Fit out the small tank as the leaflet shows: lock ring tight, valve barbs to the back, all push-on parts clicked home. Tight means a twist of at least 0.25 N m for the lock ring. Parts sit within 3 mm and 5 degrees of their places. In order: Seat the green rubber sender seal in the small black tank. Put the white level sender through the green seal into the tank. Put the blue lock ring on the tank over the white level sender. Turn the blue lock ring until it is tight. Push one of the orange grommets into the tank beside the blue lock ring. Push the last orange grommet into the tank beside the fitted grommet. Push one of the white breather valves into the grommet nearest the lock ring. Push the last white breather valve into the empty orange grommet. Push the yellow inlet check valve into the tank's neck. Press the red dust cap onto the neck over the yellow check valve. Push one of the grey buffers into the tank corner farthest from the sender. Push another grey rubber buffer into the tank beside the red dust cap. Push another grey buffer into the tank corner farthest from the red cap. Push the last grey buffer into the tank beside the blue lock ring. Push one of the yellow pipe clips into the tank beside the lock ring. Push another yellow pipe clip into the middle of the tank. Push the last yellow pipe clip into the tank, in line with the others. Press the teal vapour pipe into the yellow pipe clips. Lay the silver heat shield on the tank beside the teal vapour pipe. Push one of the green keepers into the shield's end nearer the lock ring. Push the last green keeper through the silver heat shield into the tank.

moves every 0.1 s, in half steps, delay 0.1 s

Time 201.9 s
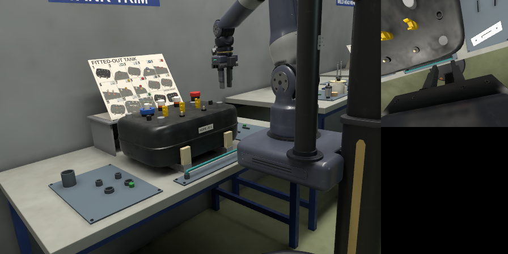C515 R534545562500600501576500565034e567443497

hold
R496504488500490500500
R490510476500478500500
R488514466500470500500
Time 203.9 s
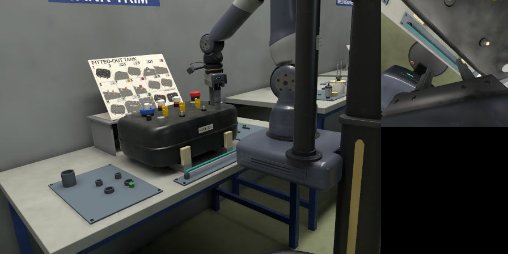C515 R519559530500600501482499598060e565442489

R485516464500466500500
R485516462500464500500
R485514462500466500500
R483514462500466500500
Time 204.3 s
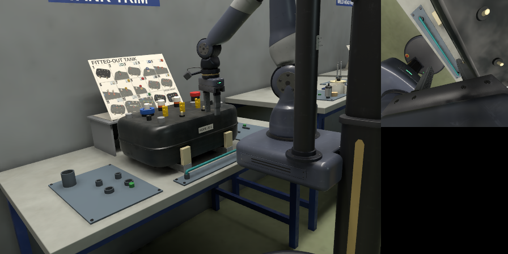C515 R515563521500600501454499589060e563442489

R486516466498468500500
R492522476498476500500
R496524488500488502500
R500516496
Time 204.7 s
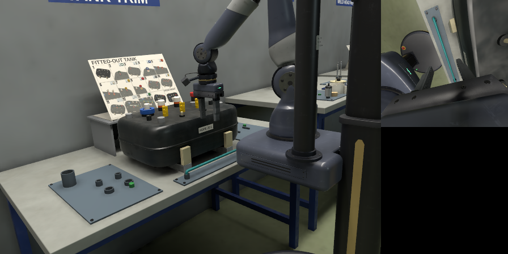C515 R512567514500600501435499576060e559443489

hold
R500500502
hold
R500502500500500500471
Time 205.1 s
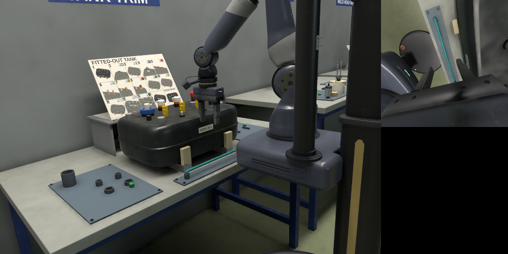C515 R512569514499600501434499575060e557443490

R502512500
R502528502
R500552502
R500572500
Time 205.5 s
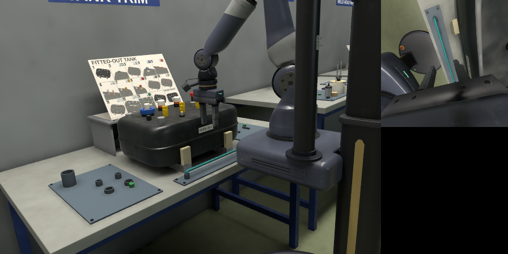C515 R512572514499600501434499575042e555444491

R500586500
R500590502
R500586500
R502574500
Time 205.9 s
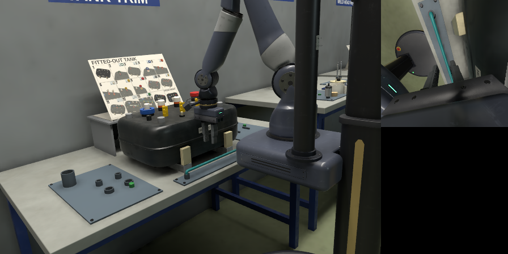C515 R511590514500600501434499575031e537452500

R502554500
R502534500
R502514500
hold
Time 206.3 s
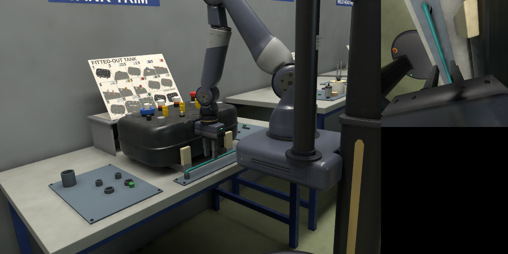C515 R511603514499600501434499575031e525461506

R502500500
hold
hold
R502508500
R502518500498500500500
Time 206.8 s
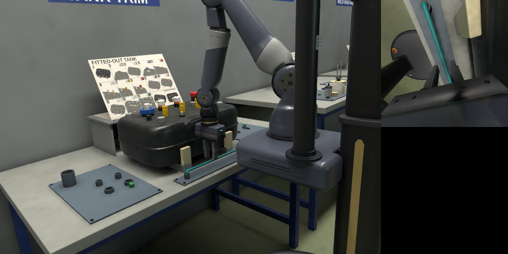C515 R511603514499600501434499575031e524461507

R500520500
R500516500500502500500
R502510500
hold
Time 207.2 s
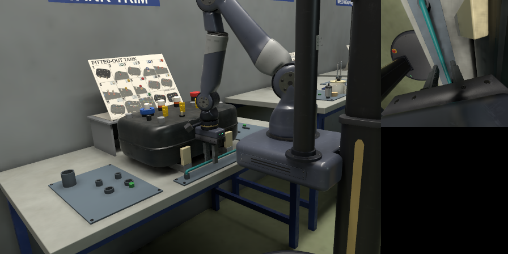C515 R511607514499600500434499575031e521465509

hold
R500498500500500500470
hold
hold
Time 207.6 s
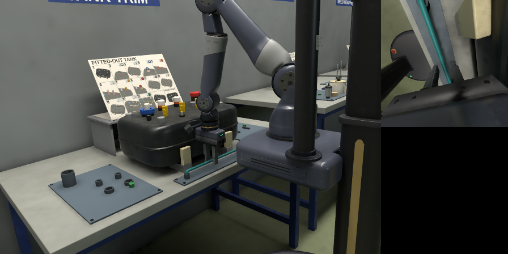C515 R511608514500600500435499576027e520465509

R502500500
hold
hold
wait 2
R502482500
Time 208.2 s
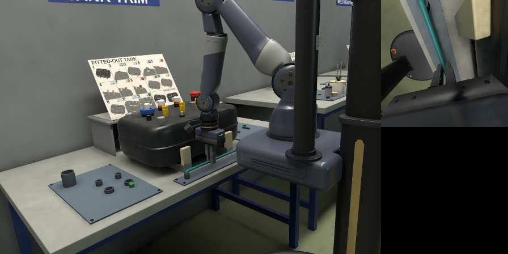C515 R511608514500600500434499576009e520465509

R502460500
R502432500
R500412502
R498398506
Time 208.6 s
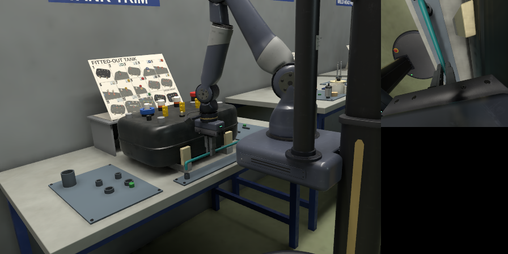C515 R511597514499600500435499576009e527459505

R494396508
R488394514
R482398520
R474402530
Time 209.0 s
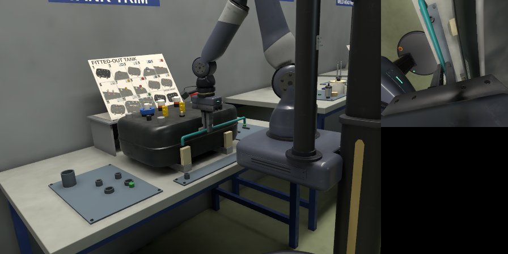C515 R509575516499600501435499576009e548446495

R469408538
R459416549
R449426559
R441442569
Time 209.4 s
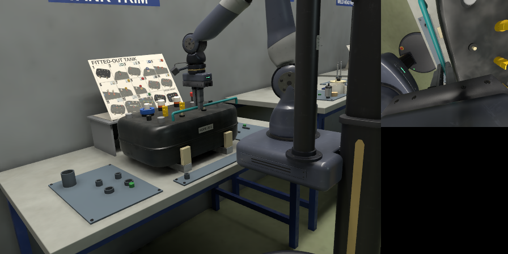C515 R502555525499600500435499576009e558443491

R437458571
R433470577
R433484577
R439508571
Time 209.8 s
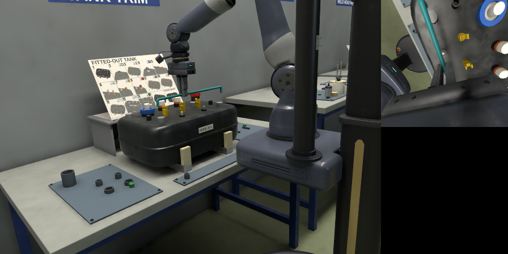C515 R488547541500600500435500576009e550446498

R449526561
R469536538
R488534514
R500520502
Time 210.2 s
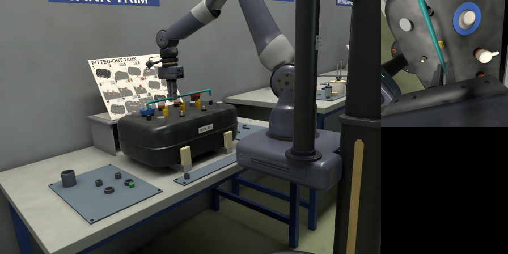C515 R479552552500600500435500576009e539453507

hold
R502500500
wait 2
R502506498
R504516498
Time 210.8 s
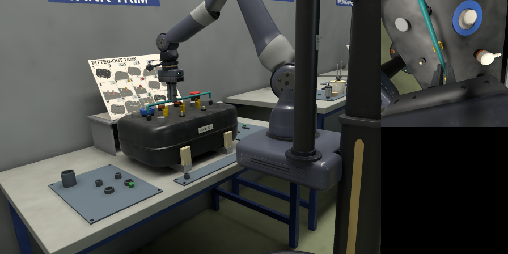C515 R478554552500600501435499576009e538454508

R504520498
R502520498
R502520498
R502522498
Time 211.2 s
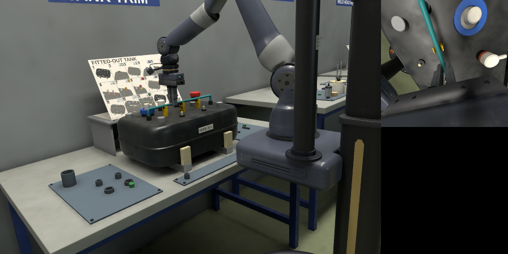C515 R479558552500600501435499576009e536455509

R502518500
R502520500
R502522500
R502518498
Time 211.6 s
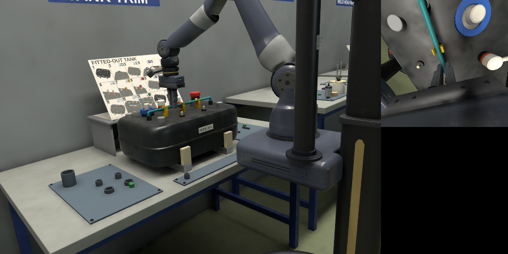C515 R479560552499600501434499575009e536455509

R502508498
R502496500
R502494500
hold
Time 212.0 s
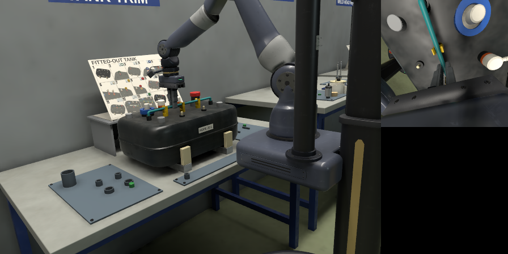C515 R479560552500600501434499575009e536455509

hold
R502496500500500500518
R502498500
hold
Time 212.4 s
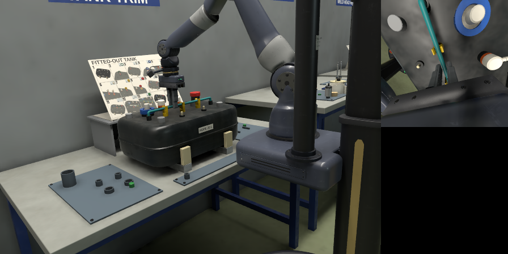C515 R479560552500600501434499575019e536455509

hold
R502498498
R502492498
R502478500
R504462502500504500500
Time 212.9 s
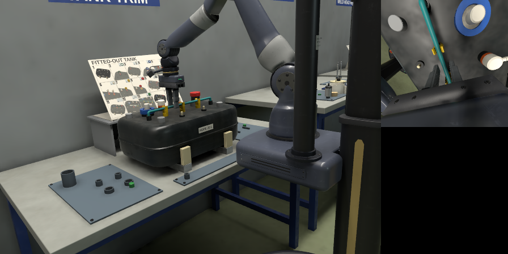C515 R479560552500600500434500575027e536455509

R514452506500516500500
R526448510500530500500
R542456517500536500500
R552472523500538500504
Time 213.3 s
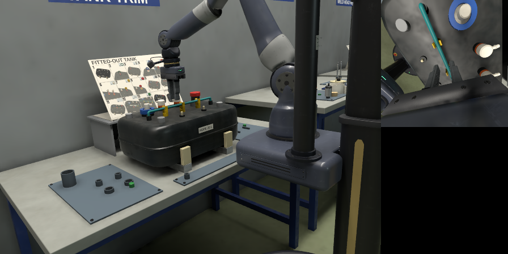C515 R481550553500600501444499583027e541452507

R560484527500538500500
R560492527500538500500
R562498527500538500500
R562500529500538500500
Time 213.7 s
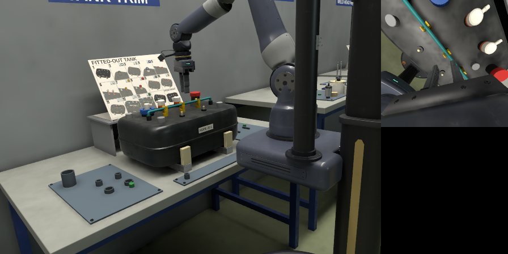C515 R493546558499600501469499595031e548449506

R562502529500536500500
R560506527500536498500
R562508529500538498500
R562508529500538500500
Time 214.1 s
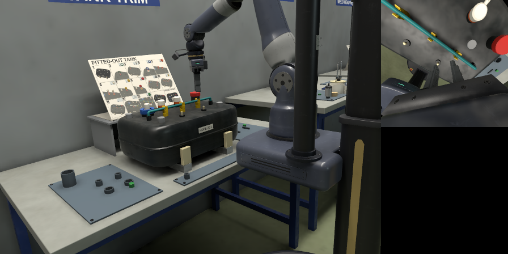C515 R506547565500600500497500600031e554448507

R560508527502538500500
R560510527502538500500
R560512527500538500500
R560512527500538500500
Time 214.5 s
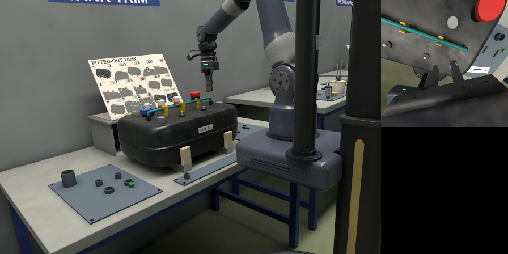C515 R518549570500600501522499598031e558447508

R560512527500536498500
R560514527500536498500
R560516527500538500500
R558516527500538500500
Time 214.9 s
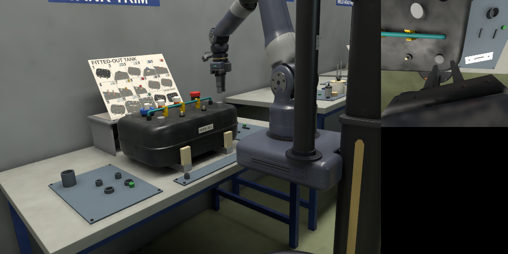C515 R533552577500600501552500586031e562447512

R558516527500538500500
R558518527502536500500
R558520525502536498500
R558524525500538498500
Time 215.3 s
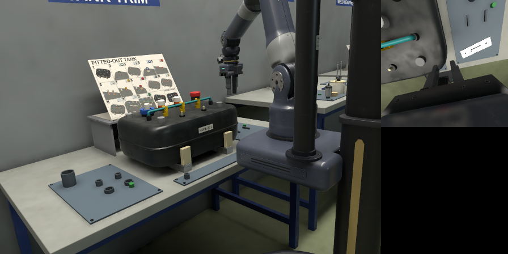C515 R545556583499600501574500568031e565449516

R554526525500538500500
R554528525500538500500
R554530525500536500500
R552532523502536500500
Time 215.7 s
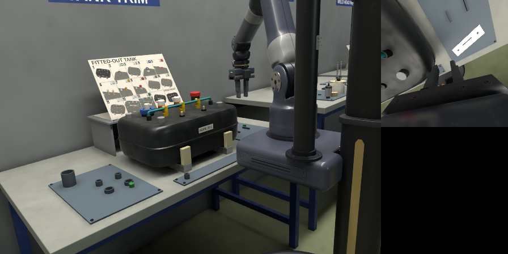C515 R556561588500600501588500547031e569451522

R550536523502538498500
R548538521500538498500
R546540521500536500500
R544544519500536500500
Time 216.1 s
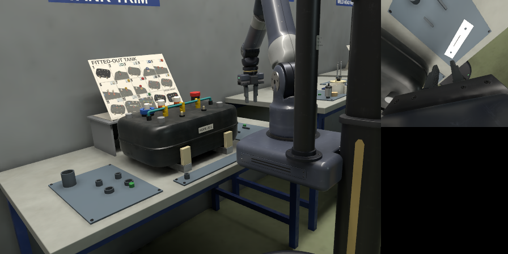C515 R567568593500600501598499521031e572455530

R540548517500538500500
R536552515502538500500
R532556514502538500500
R528558512500538500500
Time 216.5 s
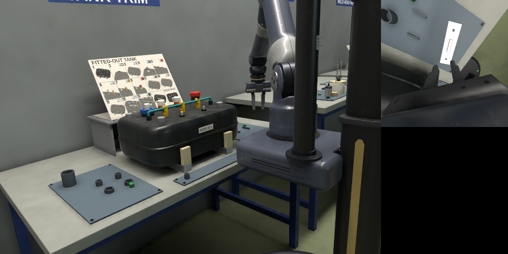C515 R578580598500600501599500489031e576461538

R522560510500538500500
R516560508502536500500
R512564504502536498500
R508562502500534498500
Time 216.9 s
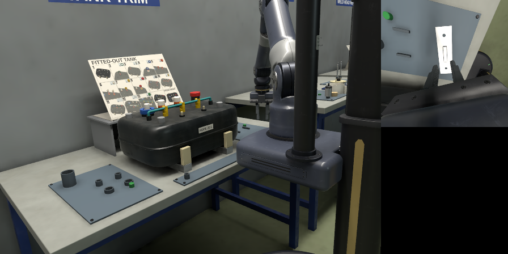C515 R582592600500600501593500465031e579469546

R504554500500524500500
R502542500500514500500
R500522500502506500500
hold
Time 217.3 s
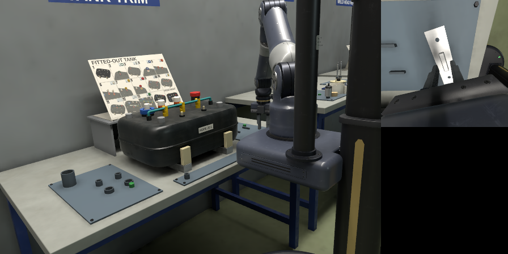C515 R584605600500600500584500445031e580477553

hold
R500498498
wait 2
R500498498
hold
R500498498
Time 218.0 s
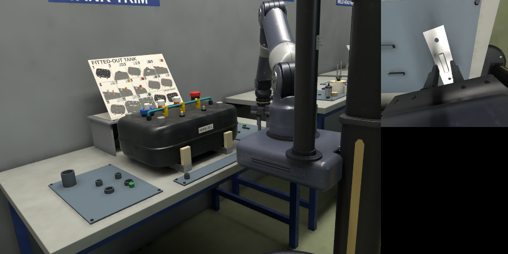C515 R584607600501600501583500444031e580477553

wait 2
R500508500
R500518502
R500522502
R500520500
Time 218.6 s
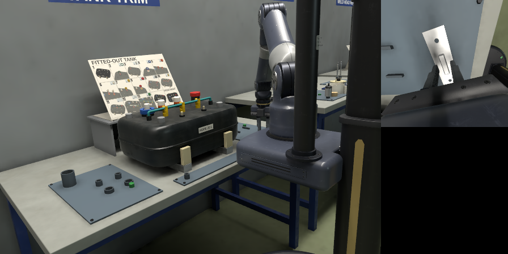C515 R584608601501600501583500444031e580479554

R500512498
hold
hold
R500498498500500500470
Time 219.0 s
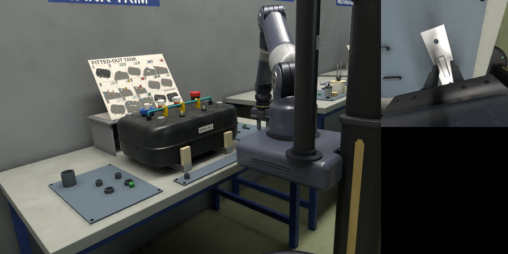C515 R584611601501600501583500444031e580481556

hold
hold
hold
hold
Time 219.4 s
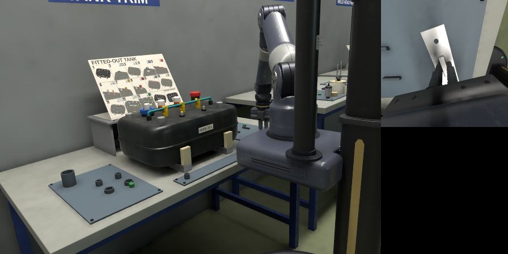C515 R584611600501600501583500444013e580481556

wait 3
R500480500
R500458500
R500430498500502500500
R498406496500504500500
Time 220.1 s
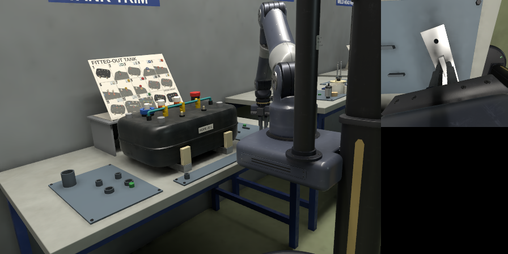C515 R584606601501600501583500444013e580478554

R492392494500506500500
R486392490498506500500
R478390484498504500500
R472396480500504500500
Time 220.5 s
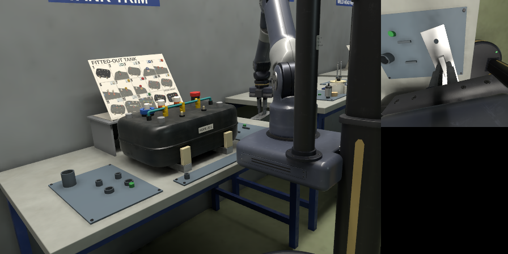C515 R582582599501600501581500441013e579464542

R462400475500506500500
R454404469500506500500
R443414463500506502500
R433424457498506502500
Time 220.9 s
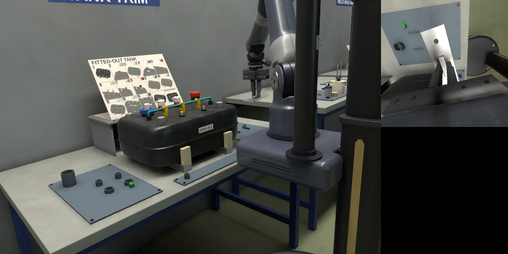C515 R573561593501600502578500438013e575453526

R423434451498506500500
R417446445500506500500
R413458443500506502500
R411468441498506502500
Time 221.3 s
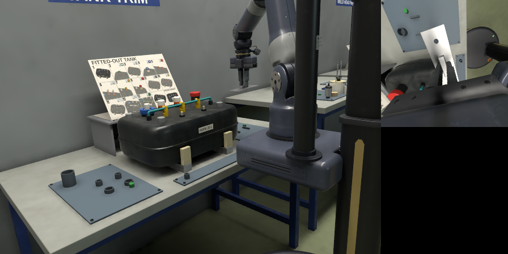C515 R555548583501600501575500434013e570447512

R409478441498506500500
R407486439500504500500
R407492441500504502500
R407496441500506502500
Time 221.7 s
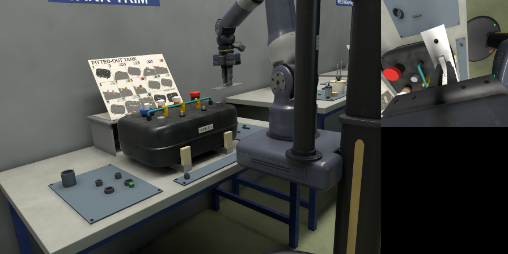C515 R538544571501600501573500431013e566444503

R405500439500506502500
R405504439500506502500
R407512441498506502500
R409522443498506502500
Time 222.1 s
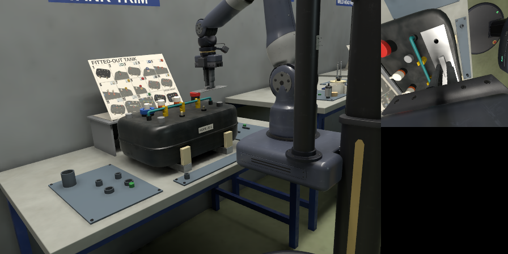C515 R515544557500600501569501428013e562444499

R419540449500506502500
R437554459
R462556475500502500500
R488544492
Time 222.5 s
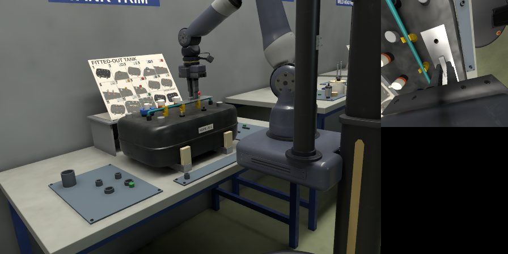C515 R499553547500600501567501425013e553446500

R500524500500502502500
hold
R502498500
hold
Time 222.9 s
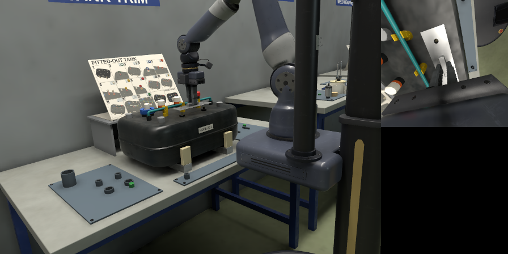C515 R498557546500600501566501425013e550447502

R500502500
R502508500
R502516500
R502520500
R500520500
